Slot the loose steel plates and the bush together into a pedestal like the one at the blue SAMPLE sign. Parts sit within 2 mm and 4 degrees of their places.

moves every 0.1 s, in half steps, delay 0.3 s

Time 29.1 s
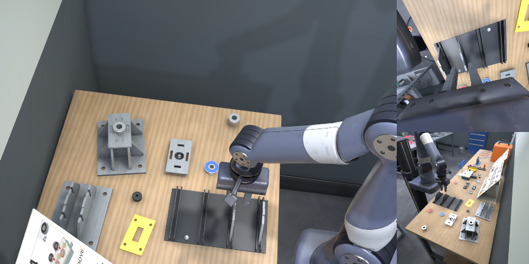C554 R545792409499600500401499511028e593672377

R520522501
R506514502
R502506501
R500502500
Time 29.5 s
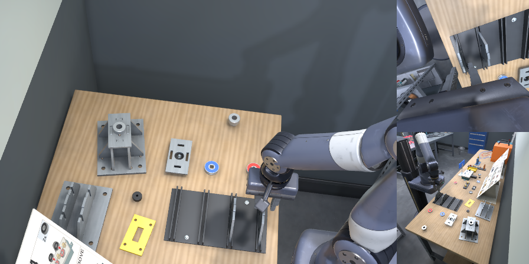C554 R557798409500600500401500511028e595672376

hold
hold
R501522498
R500544497
R498554499
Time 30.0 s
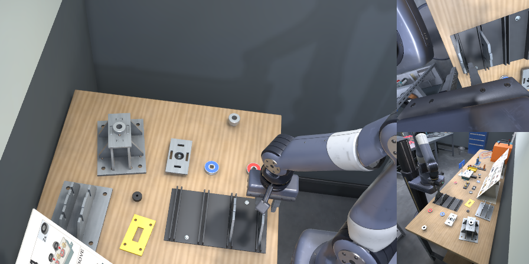C554 R557798409500600500401500511028e595672377

R500550500
R503540500
R500524500
R500510500
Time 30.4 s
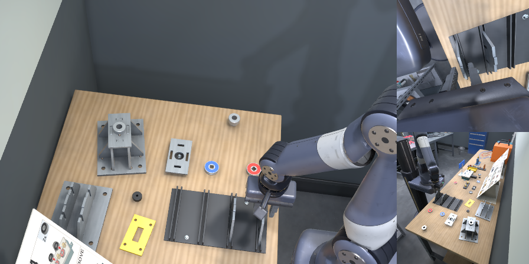C554 R557808409500600500401500511028e584674386

R500502500
hold
R500500500500500500472
hold
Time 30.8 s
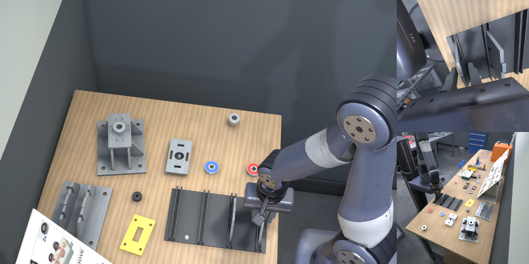C554 R557812409500600500401500511028e580675389

hold
hold
hold
hold
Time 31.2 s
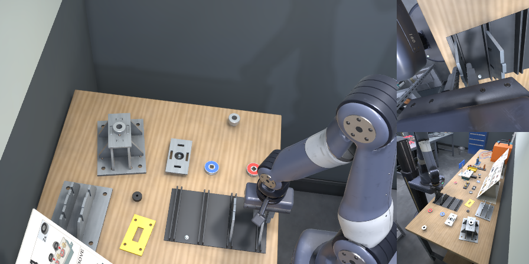C554 R557812409500600500401500511011e580675389

hold
hold
R502480501
R500460500
R500448500
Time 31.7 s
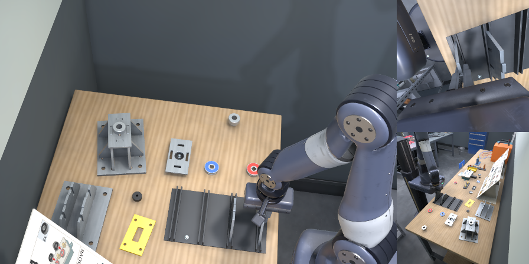C554 R557812409500600500401500511006e580675389

R500448500
R500460500
R500476500
hold
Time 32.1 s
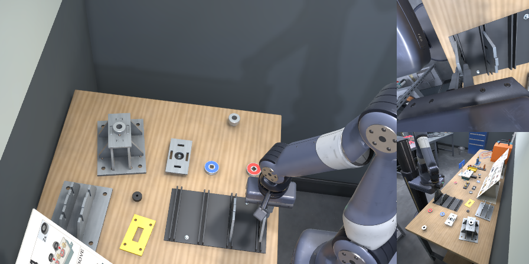C554 R557803409500600500401500511006e591672380

hold
hold
hold
hold
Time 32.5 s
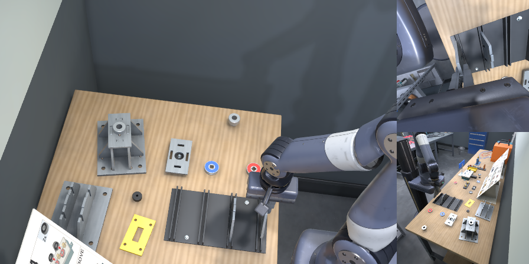C554 R557800409500600500401500511006e593672378

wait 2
R496468502
R490436502499498502500
R476428498499494502500
R457438498500486500500
R438456499500476500500
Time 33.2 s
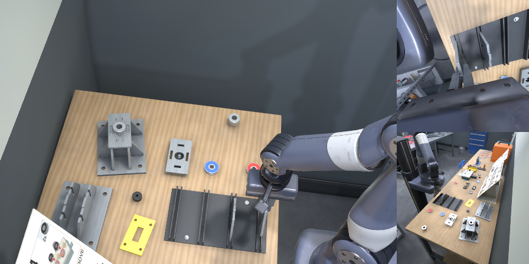C554 R556793409500600500401500511006e599671374

R425476499500468500500
R413490497500464500500
R407496494500464500500
R405498495499464502500
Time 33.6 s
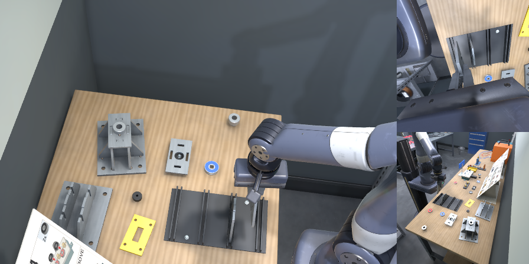C554 R543784408500600500400500494006e598671374

R405500497499462502500
R405500497499462502500
R403500496499464502500
R403498496500464500500
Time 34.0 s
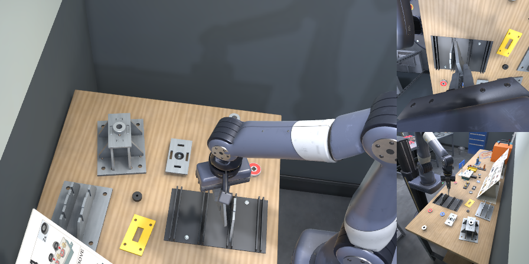C554 R522783407500600500406500466006e583674380

R406498496502464501500
R406498496500464503500
R406498496499464502500
R403498496499462502500
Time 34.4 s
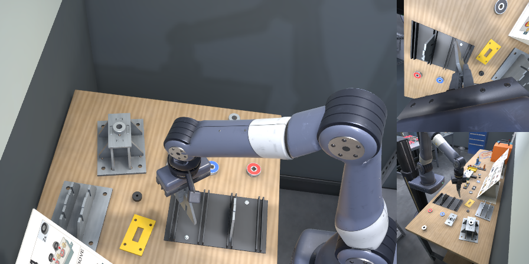C554 R501783406501600500419501441006e567679383

R406498496499462502500
R409498496502464501500
R406498496502464501500
R405498495500464503500
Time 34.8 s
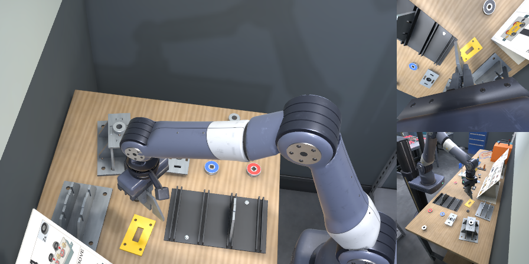C554 R480783405500600499439500421006e552687385

R406500496499464502500
R410500497499464502500
R420504498500466503500
R432512497500470503500
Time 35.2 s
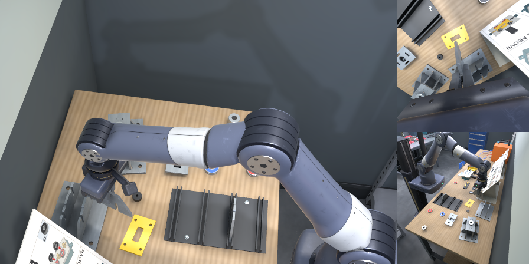C554 R458783404501600500463500407006e536700386

R447520497502480501500
R467524498502490501500
R484522500499496502500
R496512502
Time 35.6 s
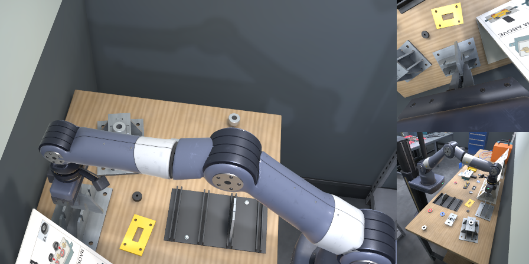C554 R443787404500600500484500401006e525716387

hold
hold
hold
hold
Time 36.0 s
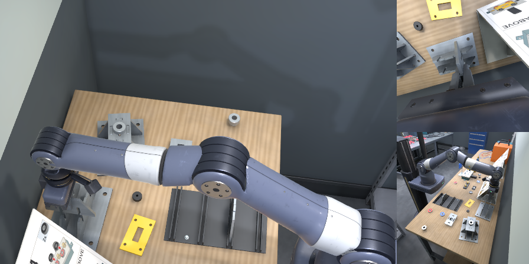C554 R440790404500600500486500401006e523719387

hold
R503494500
hold
hold
R503496500
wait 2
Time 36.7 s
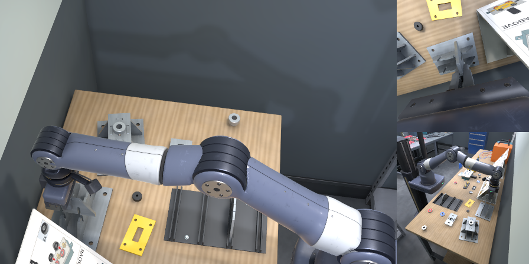C554 R441790404500600500486500401006e523719387

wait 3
R502502501
R502508501501500498500
R502514501
R502518501
R503522500
R503526500
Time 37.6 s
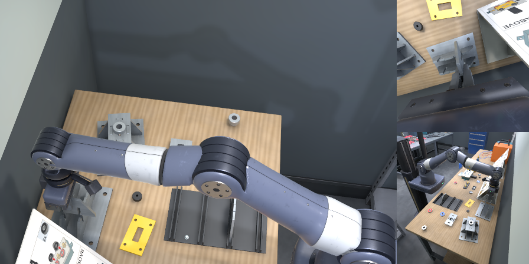C554 R441792404501600500486500401006e522720387

R503526500
R503526500
R503526500
R503526500
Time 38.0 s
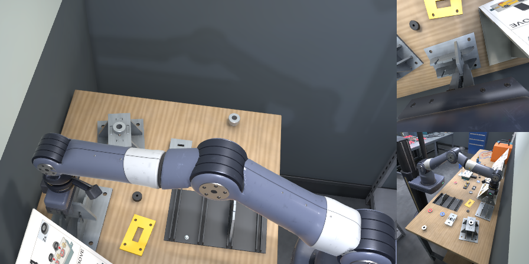C554 R440797404501600500486500401006e521722387

R502526501
R502528501
R503526500
R504524501
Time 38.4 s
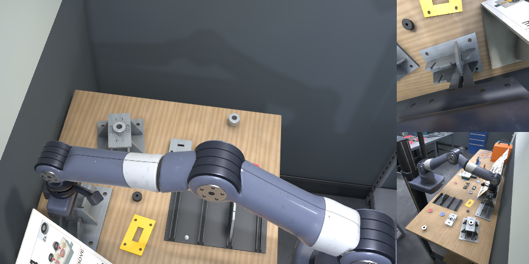C554 R440804404500600500486500401006e520724388

R503520500
R502512501
hold
hold
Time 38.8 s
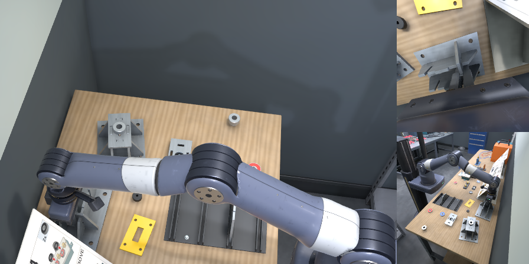C554 R440810404500600500486500401006e519726388

R503502500500500500522
R503500500
R503498500
hold
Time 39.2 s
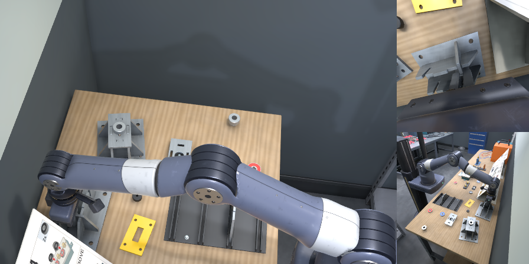C554 R440811404500600500486500401006e519727388

hold
hold
hold
hold
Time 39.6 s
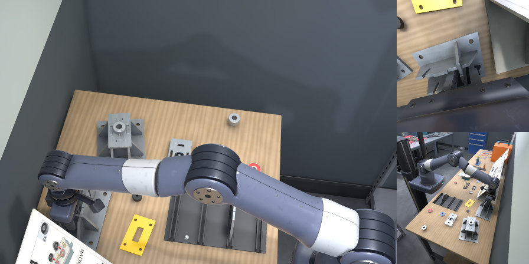C554 R441811404500600500486500401028e519726388

R502464501
R504432501
R514420502
R527428502500504500500
R543450502500516500500
R554472504500530500500
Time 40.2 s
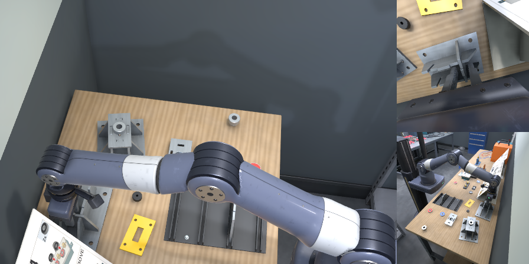C554 R441802404500600500486500401028e522720387

R569486506498536499500
R579494507498538499500
R584496506500538500500
R584496506500538500500
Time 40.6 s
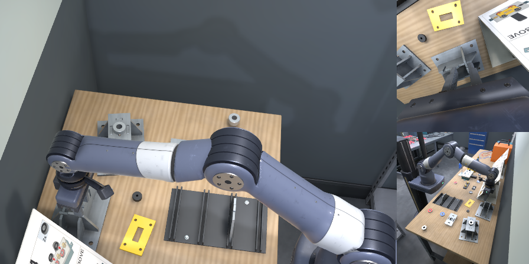C554 R451793404500600500471500404028e531707387

R586498508501538498500
R586498508501538498500
R584498506500538500500
R586498508500538500500
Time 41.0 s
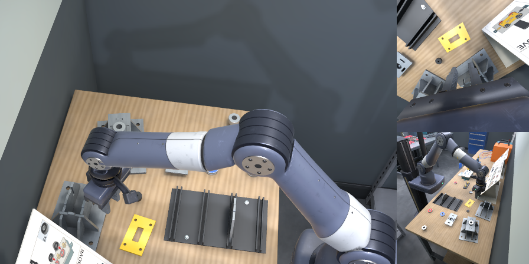C554 R469792406500600500444500417028e543694387

R587498506498538499500
R586498508498536499500
R586498508501536498500
R586498508501538498500
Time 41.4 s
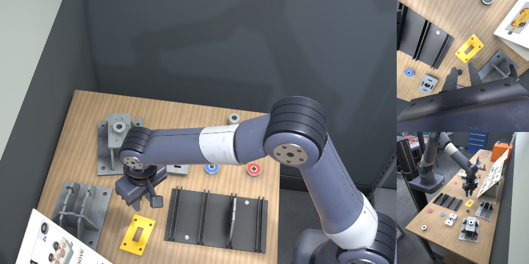C554 R488792407499600500423500437028e556685386

R585498505500538500500
R586498508500538500500
R586498508500538500500
R586498508500538497500
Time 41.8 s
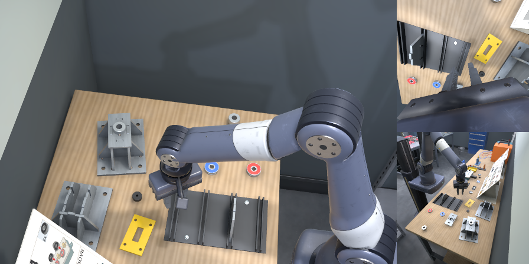C554 R506792409500600500408500461028e568679385

R580500505500538497500
R574506506500536500500
R564512505500530500500
R551518505501522498500
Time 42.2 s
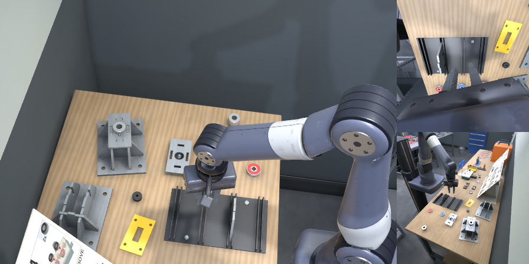C554 R525792410500600500401500490028e580674383

R531522503501512498500
R517524502
R507516501
R503506500
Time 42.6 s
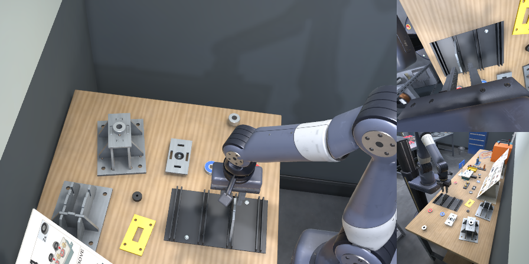C554 R538795411500600500400500510028e585673382

hold
hold
hold
hold
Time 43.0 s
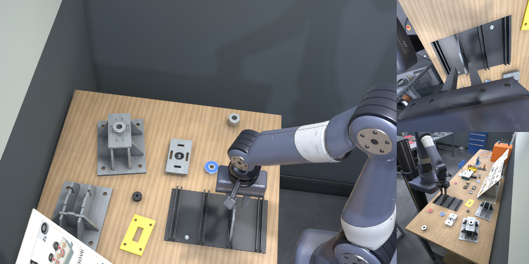C554 R539798411500600500401500511028e583674383

R499500502
hold
R499502502
hold
R500500500
hold
R501510498
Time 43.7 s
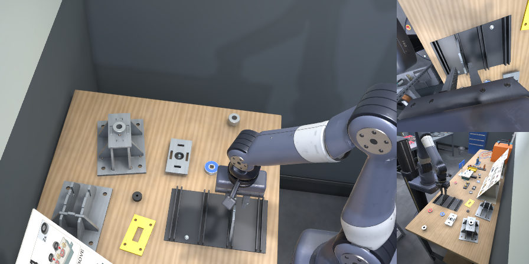C554 R539799411500600500401500511028e583674383

R501532498
R500548500
R500554500
R501546498
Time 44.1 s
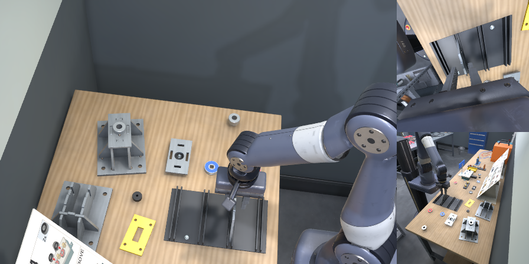C554 R539802411500600500401500511028e580675385

R500530500
R500516500
R500506500
hold
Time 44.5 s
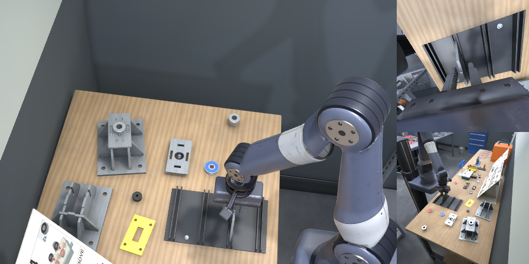C554 R539812411500600500401500511028e572678390

hold
R502500501500502500472
hold
hold
hold
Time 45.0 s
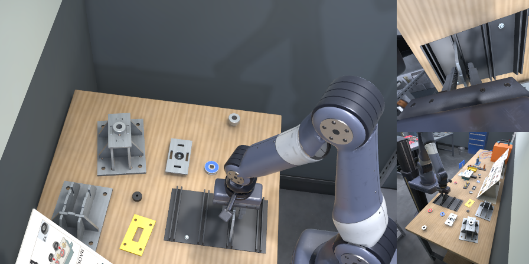C554 R538812411500600500401500511028e571679391

hold
hold
hold
hold
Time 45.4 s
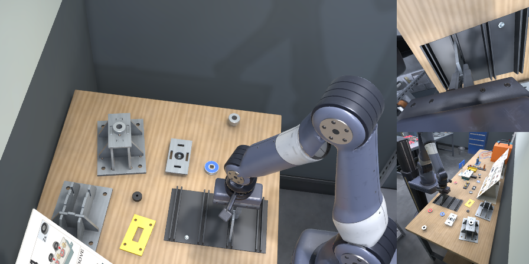C554 R539812411500600500401500511006e571679391

R500480500
R500460500
R500448500
R500448500
R500460500
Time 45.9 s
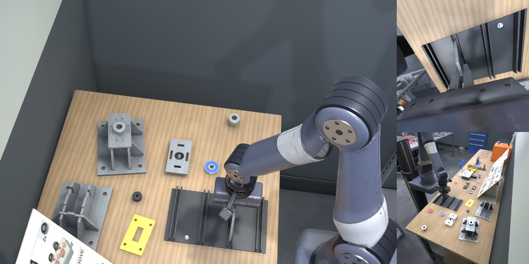C554 R539808411500600500401500511006e574677388

R500476500
R500490500
hold
hold
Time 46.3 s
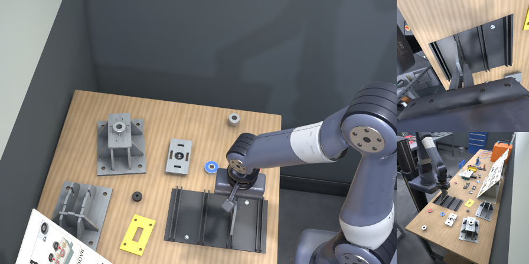C554 R539800411500600500401500512006e581674384

R497466500
R493436502500498500500
R480428502500494500500
R465440504500488500500
